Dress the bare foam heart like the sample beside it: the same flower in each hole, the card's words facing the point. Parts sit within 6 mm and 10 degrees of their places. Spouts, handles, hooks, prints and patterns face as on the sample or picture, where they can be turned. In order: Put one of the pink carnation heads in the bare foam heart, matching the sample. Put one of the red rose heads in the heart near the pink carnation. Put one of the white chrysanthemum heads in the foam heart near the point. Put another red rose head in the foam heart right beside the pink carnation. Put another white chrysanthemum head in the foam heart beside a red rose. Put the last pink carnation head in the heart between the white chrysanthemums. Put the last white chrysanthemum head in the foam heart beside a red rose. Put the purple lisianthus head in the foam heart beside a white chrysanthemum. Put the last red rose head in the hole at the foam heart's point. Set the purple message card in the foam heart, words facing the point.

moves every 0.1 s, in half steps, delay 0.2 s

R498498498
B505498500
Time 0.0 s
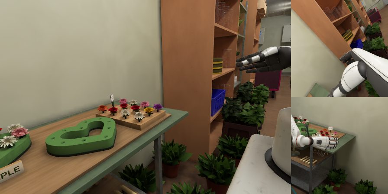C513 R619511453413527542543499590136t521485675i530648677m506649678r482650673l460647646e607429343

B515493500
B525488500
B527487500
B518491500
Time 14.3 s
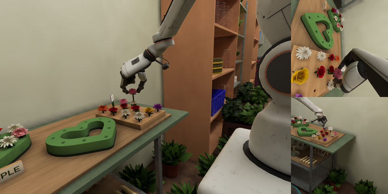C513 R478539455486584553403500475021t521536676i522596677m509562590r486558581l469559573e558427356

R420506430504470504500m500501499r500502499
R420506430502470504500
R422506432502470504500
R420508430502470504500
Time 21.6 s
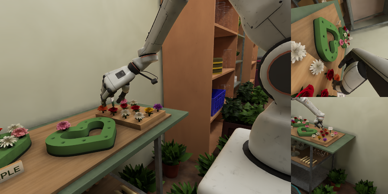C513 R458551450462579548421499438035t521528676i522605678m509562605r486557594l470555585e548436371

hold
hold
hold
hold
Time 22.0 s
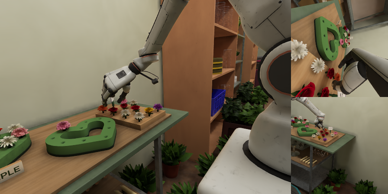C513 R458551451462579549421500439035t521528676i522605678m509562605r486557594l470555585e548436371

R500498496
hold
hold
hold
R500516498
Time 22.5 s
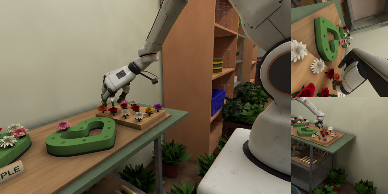C513 R458551450462579549421500439035t521528676i522605678m509562605r486557594l470555585e548436370

R498532498
R498538498
R500532498t500502501i499497500
R502522498t500502500i500497499
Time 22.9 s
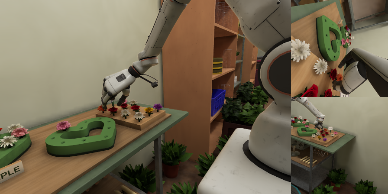C513 R457556450462579548421500439035t521528676i522605678m509562605r486557594l470555585e546438373

R502514498t500507499i500492499m500500497r500501497l500500498
Rt500501500i500499500m500500501r499500500l500500501
Rt500504500i500496500m500500499r500500499l500500499
Rt501508499i501492499m500500496r500500496l501501497
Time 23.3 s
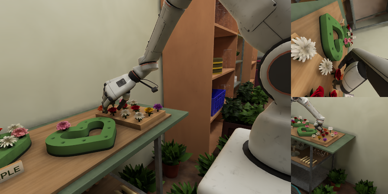C513 R457560450462579549421500439030t521531676i522602678m509562604r486557592l470556584e545440374

Rt501511498i501489498
Rt501511498i501490498m500500495r500500496l501501496
R500482498t501512498i501488498m500500496r500500496l501501497
R498450496t501512498i501489498m500500496r500501496l501501497
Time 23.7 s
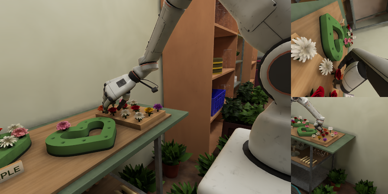C513 R457560450462579549421500439026t521533676i522599678m509562599r486557589l470557580e545440374

R484436482502496500500m500500496r500501496l500501497
R459448455500490500500m500500496r500501496l500501497
R438464436500484500500t501512498i501489498m500500496r500501496l500501497
R430474430500482500500m500501496r499501496l500501497
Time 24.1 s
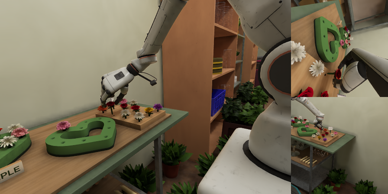C513 R453549445460579547423500436024t521535676i522598678m509562594r486558584l470558576e546436369

R432482430500482500500
R436486432500482502500m500502498r499502498l500501498
R445496441500484502500
R463508459500490502500
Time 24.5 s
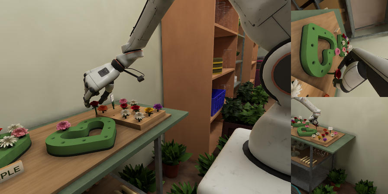C513 R437545430455579542432501426023t522536676i522597678m509563590r486559580l469559573e541435364

R479512477t500511498i501489498m500500499r500501499
R492506490
hold
hold
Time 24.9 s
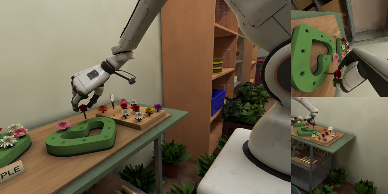C513 R430547424453578540436501423023t521536676i522596678m509564589r486561579l469560572e538436364

R502498500
hold
hold
R502504502496498502500
R502510504492498504500
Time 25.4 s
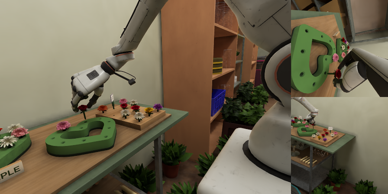C513 R430547424452578540436500423022t521536676i522596678m509564589r486561579l469560572e538436364

R504518502492500504500
R504520500
R502524498
R502526498
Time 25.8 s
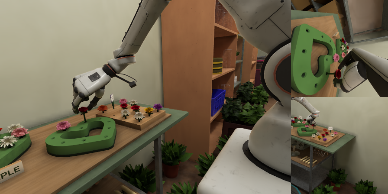C513 R431551424451579536436495423022t521536676i522595678m509564589r486561579l469560572e537439367

R502528498
R502530498
R502526498
R502520498
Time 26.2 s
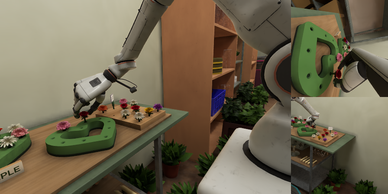C513 R430557424450579536436495423022t520536676i521595678m509564589r486561579l469560572e535441369

R502512498t503511498
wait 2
R502504498t502506499i501495499
R502502498t500499500i500499500
Ri500501500
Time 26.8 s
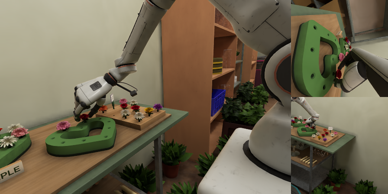C513 R431559424450579536436495423022t519537676i521595678m509564589r486561579l469560572e535442369

Rt500498500i500502500
Rt500499500i500502500
Rt500498500i500503500
Rt501493500i500506500m500498506r500500504l501498504
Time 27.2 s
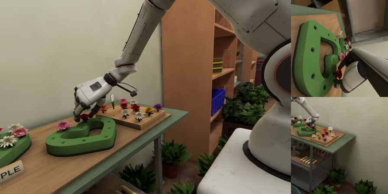C513 R431559424451579536436495423026t519534676i521598678m509564589r486561579l469560572e534442370

Rt503493500i500506500m500497510r500498505l500498504
Rm500497511r500497509l501497508
Rt501499500i500502500m500500509r500499506l500499505
Rm500501506r500500505l500500504
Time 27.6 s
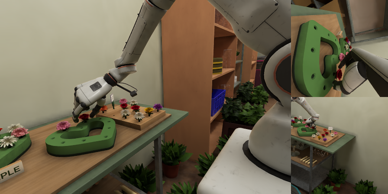C513 R431559424451579536436495423034t521527676i521604678m509561598r486558585l469557577e534442370

R502492500m500501504r500500503l500500502
R506468500r500500503l501500502
R514446502502504500500r500500503l501500502
R540442511502508498500m500500501l501500502
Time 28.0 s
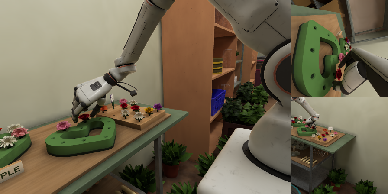C513 R431557424451579536436495423035t521527676i521605678m509561604r486558591l469557582e535441369

R568456520500510498500r500499502
R585476526500514498500l500499501
R589494526500516496500r500499501l500499501
R591502526500516494500
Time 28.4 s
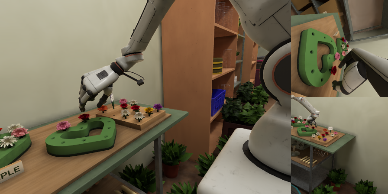C513 R444547428454579541430497428035t521527676i521605678m509561605r486557593l470556584e545433363

R591504528500516494500
R587506526500514496500
R579510522500512496500
R566512518500510496500
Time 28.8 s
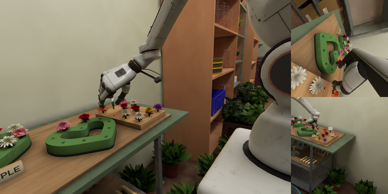C513 R464548434461580545423498437035t521527676i521605678m509561605r486557594l469556584e553429360

R548510513502506496500
R526506509502504498500
R510502502
hold
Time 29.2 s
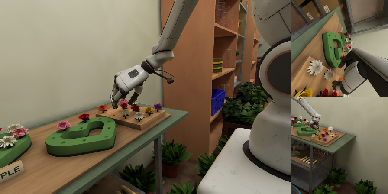C513 R474550438464580548420500440035t521527676i521605678m509561605r486557594l469556584e557428360

hold
hold
R502516500
R502534500
R502540500
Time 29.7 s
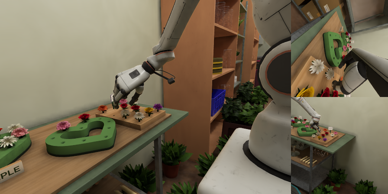C513 R475551438465580548419500441035t521527676i521605678m509561605r486557594l469556584e556429361

R502536498t501502500i500498500
R502524498i500499500l501500500
R502512498t501506500i501495500m500500498r500500498l501500498
Rt500500501i500501500m500501500r499500500l501500500
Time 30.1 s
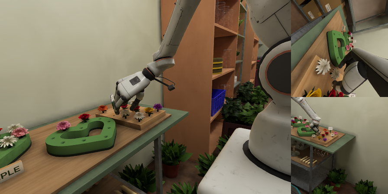C513 R475559438465581548419500441034t521528676i521605678m509561605r486557594l469556584e554431365

R502500500t500504500i500496500m500500499r500500499
Rt500508499i500491499m500500496r500501496l500501497
Rt501512498i501487498r500500496l501500496
Rt501511498m500500495r500500496l501501496
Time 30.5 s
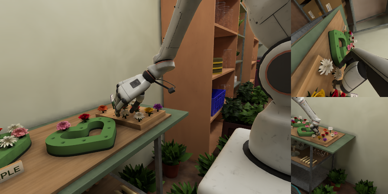C513 R475561438465580548419500441029t521531677i522602678m509562604r486557593l470556584e554432366

R500482496t500513498i501489498m500500496r500500496l501501497
R500454494i501489498m500500496r500501496l501501497
R493440474500496500500i501489498m500500496r500501496l500501497
R477450441498492500500t501511498i501489498m500500496r500501496l500501497
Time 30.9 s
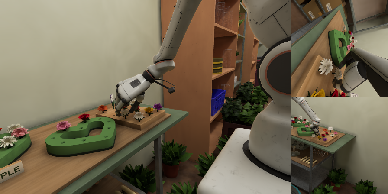C513 R475558438465580548419500441025t521534676i522599678m509562598r486557587l470557579e555430363

R468468417498490498500m500500496r500501496l500501497
R466474411498488498500t501511498i501489498m500501496r500501496l500501497
R468478411498488500500
R468482415498488500500t501511498i501489498m500502498r499502498l500501498
